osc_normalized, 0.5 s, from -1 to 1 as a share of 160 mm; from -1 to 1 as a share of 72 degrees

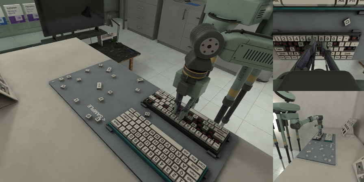R 569 134 55, 0 0 -100, 14 -99 0, 15. Camera 949 334 440, -51 -59 -62, -79 60 8

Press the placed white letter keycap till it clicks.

[-0.001, 0.003, 0.006, 0.000, 0.000, 0.000, 0.64]
